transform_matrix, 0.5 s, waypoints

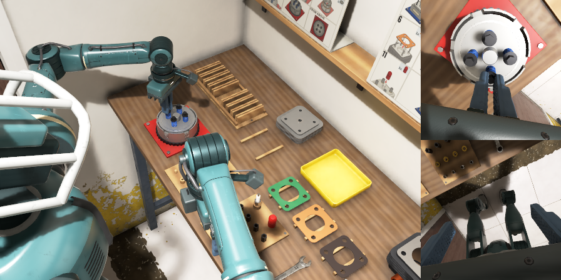R 349 -49 288, 0 0 -100, 0 -100 0, 110. L 393 473 98, 0 0 -100, -74 -68 1, 9. Base. Camera 214 -482 1047, 21 63 -75, 95 -32 0
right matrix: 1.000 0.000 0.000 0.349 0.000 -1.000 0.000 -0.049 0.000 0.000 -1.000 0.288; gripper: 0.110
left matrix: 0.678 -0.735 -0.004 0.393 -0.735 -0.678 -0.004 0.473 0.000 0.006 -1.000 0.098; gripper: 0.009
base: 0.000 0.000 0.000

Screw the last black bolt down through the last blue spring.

right matrix: 1.000 0.000 0.000 0.349 0.000 -1.000 0.000 -0.049 0.000 0.000 -1.000 0.289
left matrix: -0.002 -1.000 -0.005 0.393 -1.000 0.002 0.000 0.474 0.000 0.005 -1.000 0.099; gripper: 0.000
